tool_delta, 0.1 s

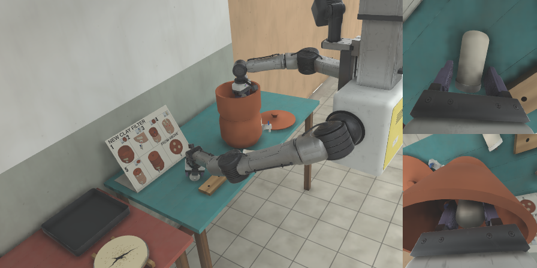R 107 807 1649, 0 100 -1, -69 -1 -72, 47. L -182 1050 1391, -17 88 44, 99 17 3, 64. Base. Camera 1086, -7 51 86, 99 14 0

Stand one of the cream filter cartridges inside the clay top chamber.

R500494498501500561496 L502501505500500500479 B500500500
